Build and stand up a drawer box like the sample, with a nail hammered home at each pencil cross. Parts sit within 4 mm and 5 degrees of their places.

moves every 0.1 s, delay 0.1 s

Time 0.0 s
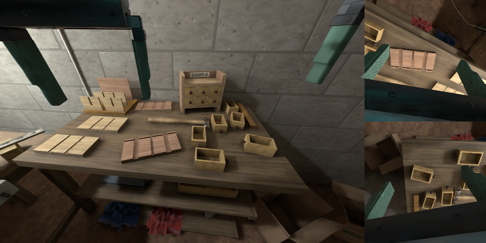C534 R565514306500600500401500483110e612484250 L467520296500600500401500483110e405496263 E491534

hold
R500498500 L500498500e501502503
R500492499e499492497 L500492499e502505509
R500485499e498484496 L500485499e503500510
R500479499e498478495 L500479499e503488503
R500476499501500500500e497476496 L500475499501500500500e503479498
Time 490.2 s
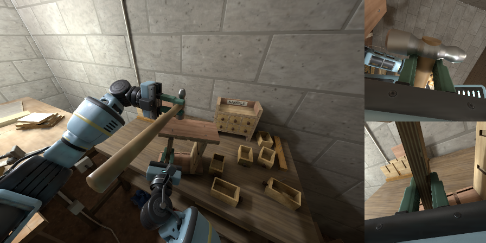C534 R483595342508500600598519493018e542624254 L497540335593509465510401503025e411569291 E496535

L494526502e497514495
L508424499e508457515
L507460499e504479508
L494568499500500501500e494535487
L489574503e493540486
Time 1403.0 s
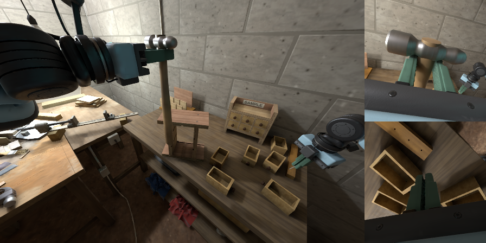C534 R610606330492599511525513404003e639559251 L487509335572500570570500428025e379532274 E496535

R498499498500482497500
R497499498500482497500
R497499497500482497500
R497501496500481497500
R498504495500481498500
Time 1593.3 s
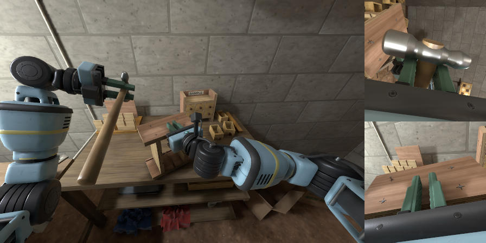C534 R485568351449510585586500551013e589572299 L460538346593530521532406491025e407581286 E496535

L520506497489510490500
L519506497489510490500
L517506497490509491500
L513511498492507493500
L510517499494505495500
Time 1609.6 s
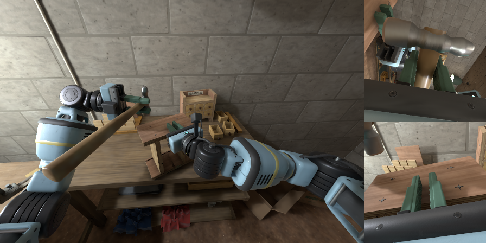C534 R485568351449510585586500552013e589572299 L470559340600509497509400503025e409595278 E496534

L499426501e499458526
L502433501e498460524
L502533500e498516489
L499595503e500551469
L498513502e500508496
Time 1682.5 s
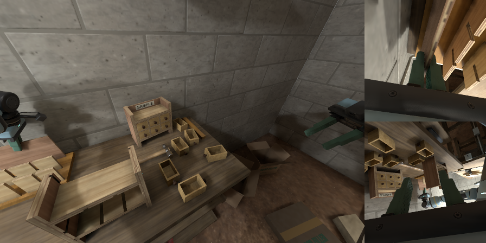C534 R591559318425566495507500400044e636555250 L327595339470595490548507412006e368553272 E501535

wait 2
E508500
E530500
E562500
E596500
E622500
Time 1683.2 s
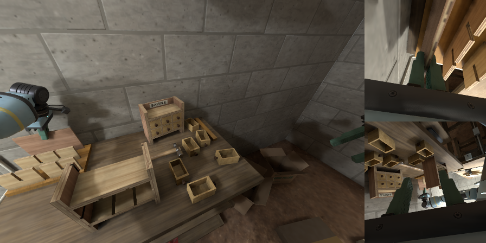C534 R606559296426566511486500401044e637555221 L353595372468595497529507404006e379553298 E513535

E634500
E631500
E613500
E582500
hold
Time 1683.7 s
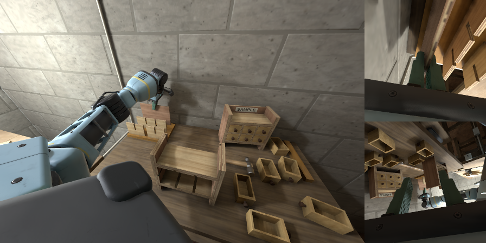C534 R623559217448566553429500430044e602555138 L467595430473595517465507406006e443553355 E551535

hold
hold
hold
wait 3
L500494501
L500486500
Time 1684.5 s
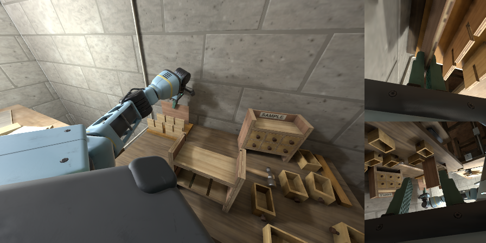C534 R622559208451566557424500435044e595555131 L481595432474595519459507409006e452553359 E555535

L500475499
L500467497500502500500
L503465491500507499500
L508468485500513498500e484490501
L511472482499517498500e482492499
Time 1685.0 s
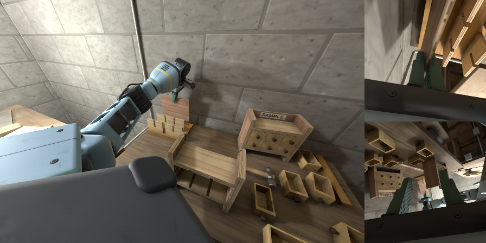C534 R622559208451566557424500435044e595555131 L482580429477595521452508413006e448548359 E555535

L512476481499519498500e484495499
L512478481499519498500e486495499
L512478481499518498500e490497499
L512478481499518498500e492496499
Re500496499 L513478481500519498500
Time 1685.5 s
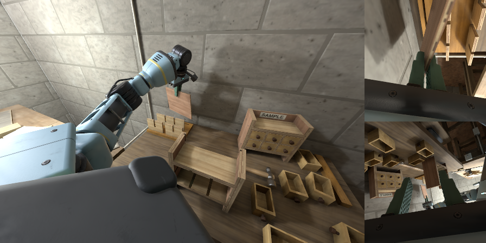C534 R622559208451566557424500435044e595555131 L489568419489596525426509434006e442545358 E555535

L513478481500519497500
L513478481499518497500
L513478482499518498500
L513478482500519498500
L513480481500519498500
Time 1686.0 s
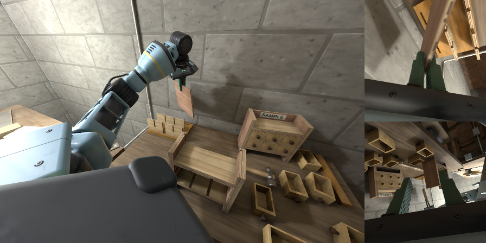C534 R622559208451566557424500435044e595554131 L496556409503597526408512463006e440542358 E555535

L512479481500519498500e497490499
L512481481500518498500e496488499
L511482480501518498500e496489499
Re499498498 L510485480501519499500e497492499
L509485480501519499500e498494499
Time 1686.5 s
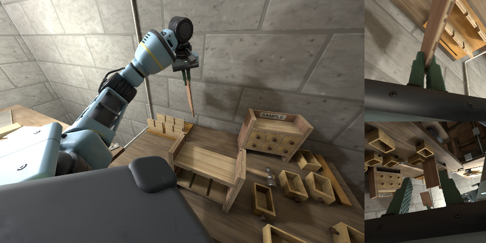C534 R622559208451566557424500435044e595553130 L503546399515596524401516498006e439538357 E555535

Re501504502 L509485479501519499500e499492499
L510483479501519499500e499489498
L510485479501518499500e499491498
L510486480501517499500e500489498
L506490487501511499500
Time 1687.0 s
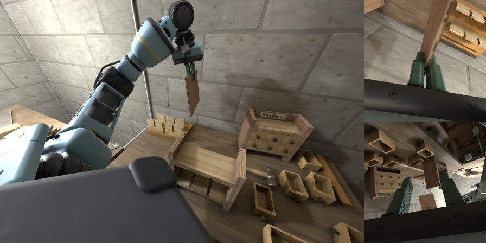C534 R622559208451566557424500435044e595554131 L508537388524595518407517532006e438532356 E555535

hold
hold
hold
L504494492500508500500
L507488483501516499500
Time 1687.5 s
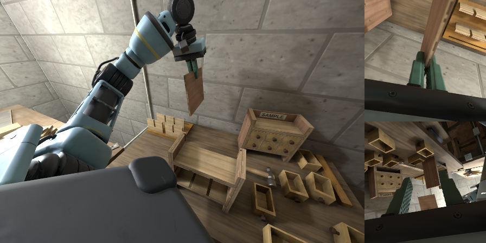C534 R622559208451566557424500435044e595554131 L509536385526595517410518539006e438531356 E555535

L508488479501519498500
L505491481500518497500
L503495482500518497500
L502497483500519497500
L501498484499519497500
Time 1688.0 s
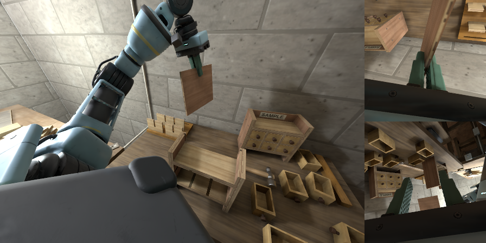C534 R622559208451566557424500435044e595554131 L512531375534594507430521568006e438531356 E555535

L501498484499519496500
L501498483500518496500
L501498483500518496500
L501498484499518497500
L501498484499519497500e499501500
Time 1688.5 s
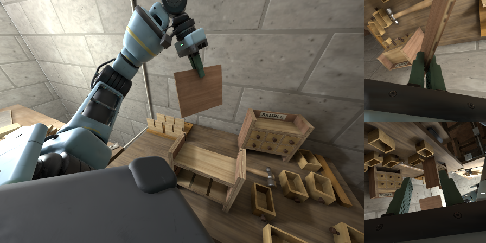C534 R622559208451566557424500435044e595554131 L513530366541591493459525588006e437533357 E555535

L502498483500519497500e500500500
L502498481501518497500e500500500
L504499478503518498500
L505500475505518500500
L506502473507517501500
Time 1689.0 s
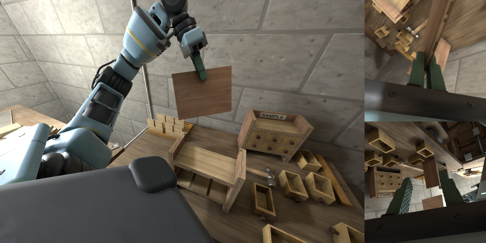C534 R622559208451566557424500435044e595554131 L515530356540590481493524597006e439534357 E555535

L506502471508516501500
L505502470509516501500
L505502471509517501500
L506502471509516501500e508488498
L505503472508515501500e507485497
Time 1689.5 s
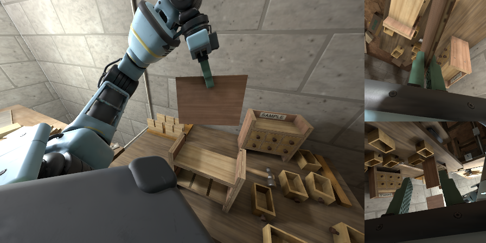C534 R622559208451566557424500435044e595554131 L518531340532593484523509597006e444531357 E555535

L503505476507513501500
L503508482505511501500
L502513490503506501500
L501514496501502500500
L500509500
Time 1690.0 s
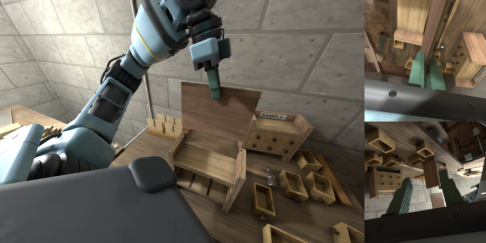C534 R622559208451566557424500435044e595554131 L520536330528595488541500591006e446530357 E555535

hold
L500500500
hold
L500501500500500500506
L502505501
L503508502499500499500
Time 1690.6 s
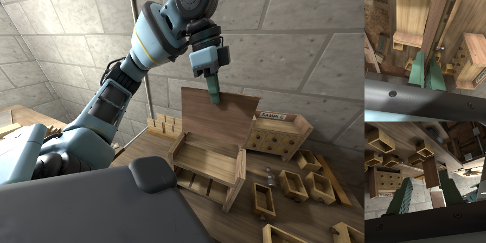C534 R622559208451566557424500435044e595554131 L520537330528595488541500591006e445531357 E555535

L503509501
L502508501
hold
L500501500
hold
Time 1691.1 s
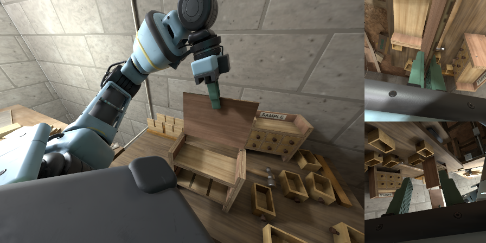C534 R622559208451566557424500435044e595554131 L521541331529595487541500591006e445533357 E555535

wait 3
L500500500
L500500500500500499500
L500501500
hold
L500501500
L500501500
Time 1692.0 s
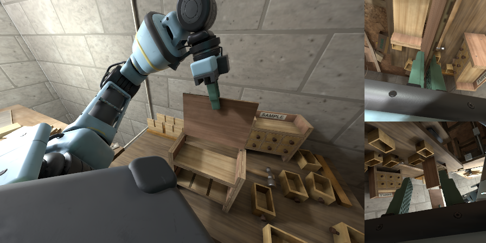C534 R622559208451566557424500435044e595554131 L521542331530595487541500591006e444533357 E555535

L500502500
hold
L499502501
hold
L499501501
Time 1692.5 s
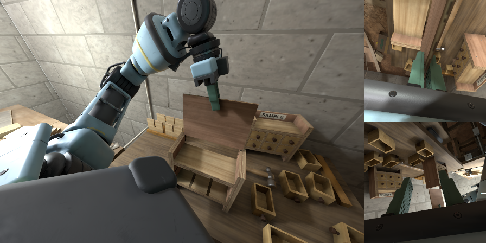C534 R622559208451566557424500435044e595554131 L521543331530595487541500591006e443534357 E555535

L500501500
L500502500
L501502500501500501500
hold
L501501499501500501500
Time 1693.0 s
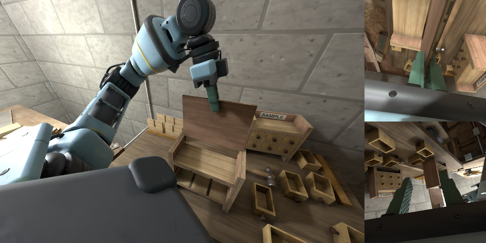C534 R622559208451566557424500435044e595554131 L521544331529595487541500591006e444534357 E555535

L501502499501500502500
L502504499
L502504500
L501504500500500501500
L500503500
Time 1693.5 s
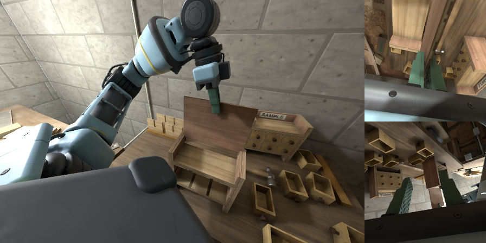C534 R622559208451566557424500435044e595554131 L521545331527595488541501591006e445534358 E555535

hold
L500500500
hold
hold
L500507500500500500507
L500515500
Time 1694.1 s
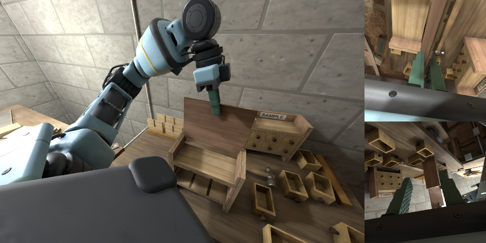C534 R622559208451566557424500435044e595554131 L521547331526596488541501591006e445535358 E555535

L500521500
L500524500
L500525500e489507501
L500525500
L500525500
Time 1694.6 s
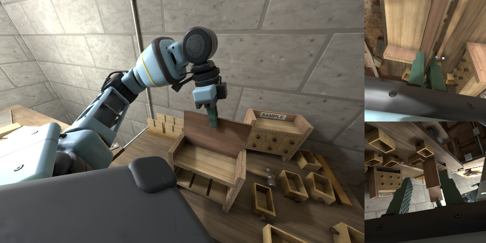C534 R622559208451566557424500435044e595554131 L521560330526596487541501591006e440539358 E555535

L500526500
L500525501
L501525501
L501525501
L500525500
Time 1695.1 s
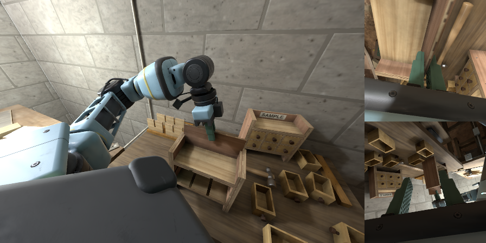C534 R622559208451566557424500435044e595554131 L521574330526596487541501591006e437544358 E555535

L500521501
L500516501
L500508500
hold
L501500501
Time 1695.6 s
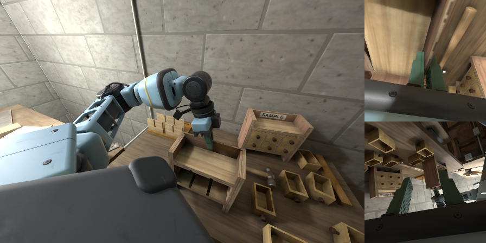C534 R622559208451566557424500435044e595554131 L521581330526596488541501591006e435547358 E555535

hold
hold
hold
L500502500
L500504500
L500505501
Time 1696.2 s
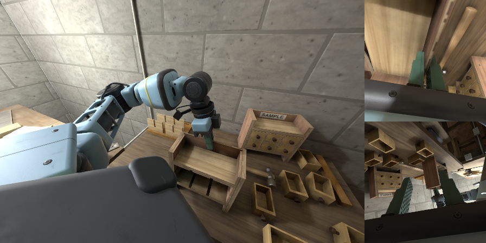C534 R622559208451566557424500435044e595554131 L521582330526596488541501591006e435547358 E555535

L500504501
hold
hold
L500500500
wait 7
L500500500500500500520
hold
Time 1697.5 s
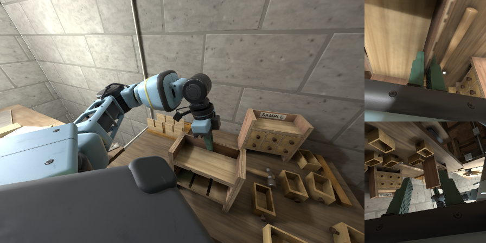C534 R622559208451566557424500435044e595554131 L521582330526596488541501591006e435547357 E555535

hold
hold
hold
hold
L497491501500500500506
L495481503
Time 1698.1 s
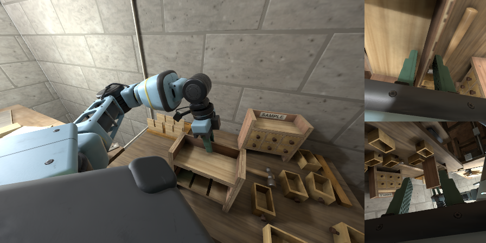C534 R622559208451566557424500435044e595554131 L521582330526596487541501591032e434547357 E555535

L492472504
L489469507
L484476519501500501500
L480488533502500503500
L478501542502500504500
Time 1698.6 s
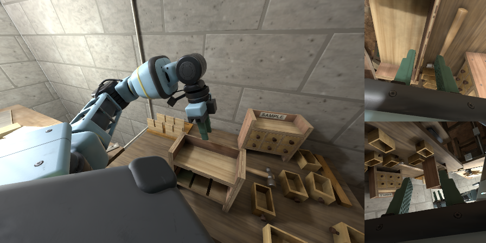C534 R622559208451566557424500435044e595554131 L515569337526596489541500591032e429544356 E555535

L477509546502500504500
L477513547502500505500
L477513547502500505500
L478513547503500504500
L477513548503499504500
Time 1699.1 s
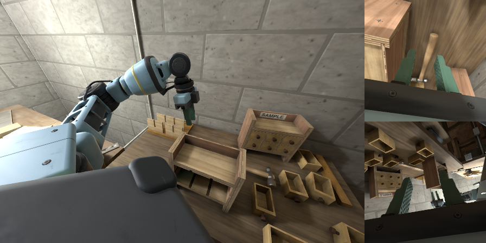C534 R622559208451566557424500435044e595554131 L502574361518598491541501591032e421546354 E555535

L477513548503499505500
L477513547503500505500e497498500
L478512547503500504500
L478512547503500504500
L478513547502500504500
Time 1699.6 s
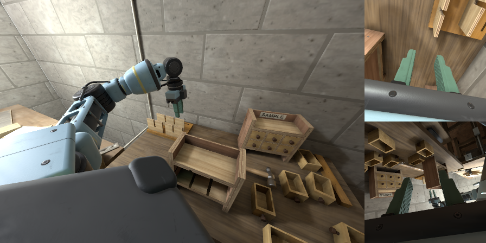C534 R622559208451566557424500435044e595554131 L489581387510599496541500591032e420546353 E555535

L478513547502500504500
L478512547503499505500
L480513545503499505500
L484516536503500503500
L488519527502500502500
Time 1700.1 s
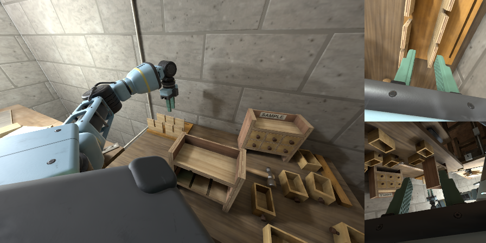C534 R622559208451566557424500435044e595554131 L477588411502600498540501592032e427548355 E555535

L494520515
L499519505501500501500
L501512501
hold
hold
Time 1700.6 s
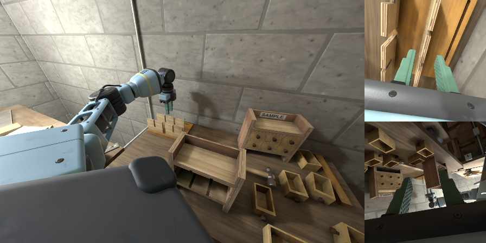C534 R622559208451566557424500435044e595554131 L474596417500600500540500591032e428550356 E555535

hold
hold
L501509499
L501518498499501500500
L501524498
L501525499e499502500
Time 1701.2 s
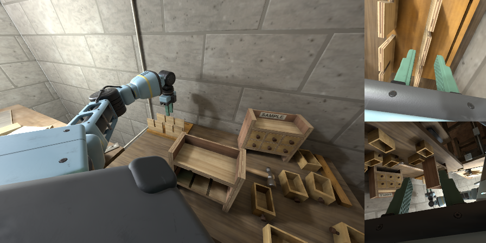C534 R622559208451566557424500435044e595554131 L475601416500600499541501591032e428551356 E555535

L501521499499500500500
L500514500
L500508500
hold
hold
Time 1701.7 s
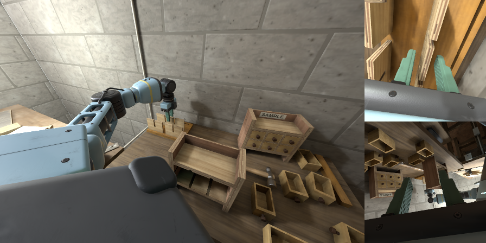C534 R622559208451566557424500435044e595554131 L475609416500600498541502591032e428552356 E555535

hold
L500500500
L500500500500500500468
hold
hold
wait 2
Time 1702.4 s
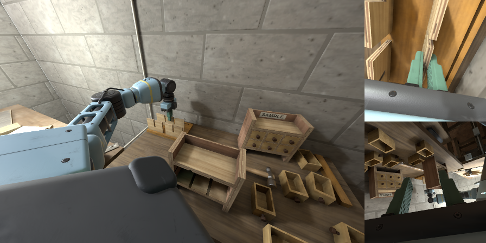C534 R622559208451566557424500435044e595554131 L475609416500600498541502591008e428552356 E555535

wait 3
L500494500
L500486500
L500475500
L502467498501500499500
L511464488504501496500
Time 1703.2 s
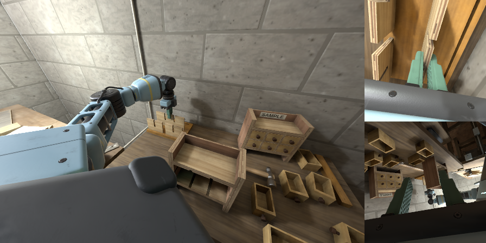C534 R622559208451566557424500435044e595554131 L475602416500600499541501591008e428550356 E555535

L520465476508503494500
L526468469510504492500
L529471466511504491500
L531472465511503490500
L532473465511503490500
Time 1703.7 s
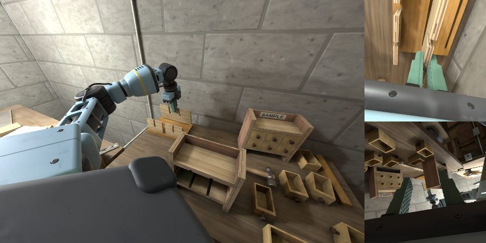C534 R622559208451566557424500435044e595554131 L488584402513598516545480587008e417547352 E555535

L532473464511504490500
L531472464511504490500
L531472464511504491500
L531472465511504491500
L531472465511504490500e509494505
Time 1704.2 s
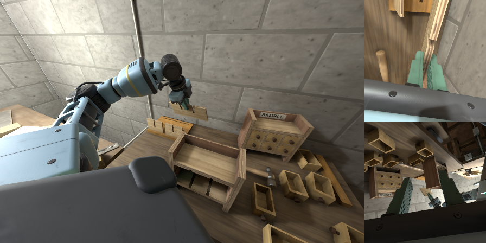C534 R622559208451566557424500435044e595554131 L505569383532588534545454577008e417546352 E555535

L530473465511504490500
L528474467510504491500
L525477471509504493500
L521480477507503494500
L516485482506502495500
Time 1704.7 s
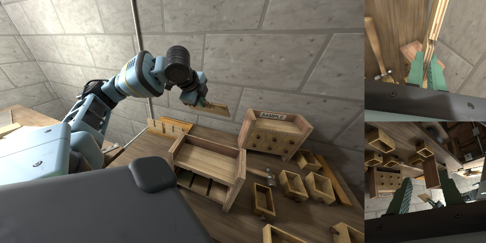C534 R622559208451566557424500435044e595554131 L520556366547574547541434563008e425543355 E555535

L508492490
L502498497501500499500
L500500500
hold
B499500501
B494497508
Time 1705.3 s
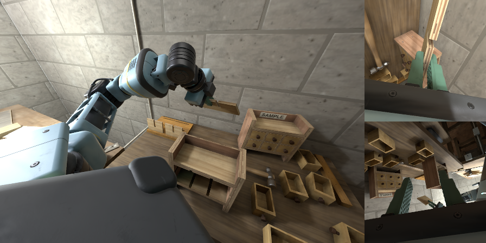C534 R622559208451566557424500435044e595554131 L524553362551571549539430560008e427543356 E555535

B485492520
B474486535
B464481548
B456476559
B451473567
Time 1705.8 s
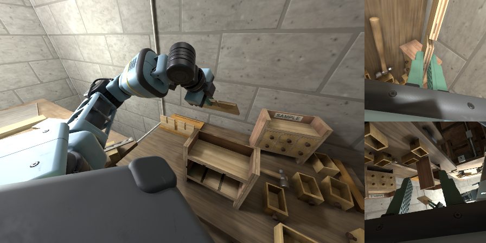C534 R622559208451566557424500435044e596554131 L523553362550571549539430560008e423543351 E555535

B448470572
B447470573
B448470572
B452472567
B457476560
